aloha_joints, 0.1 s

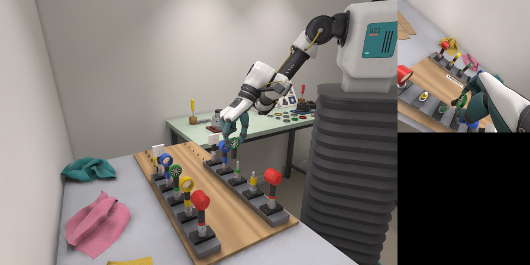R joints -1 34 123 7 -93 50, 407 -402 185, 1 0 -100, 78 -62 1, 21, tips 14 21 124, 15 68 125, 6 45 63, -10 43 56, -22 42 51. Torso joints 442. Base. Camera 1061 -222 459, -86 -39 -34, -41 91 -4
[-0.009, 0.598, 2.142, 0.130, -1.630, 0.875, 0.22, 0.014, 0.021, 0.124, 0.015, 0.068, 0.125, 0.006, 0.045, 0.063, -0.010, 0.043, 0.056, -0.022, 0.042, 0.051, 0.442, 0.000, 0.000, 0.000]

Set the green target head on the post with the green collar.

[0.003, 0.536, 2.148, 0.078, -1.667, 0.848, 0.06, 0.015, 0.036, 0.121, 0.017, 0.054, 0.122, 0.006, 0.045, 0.063, -0.011, 0.043, 0.056, -0.022, 0.042, 0.051, 0.442, 0.000, 0.000, 0.000]
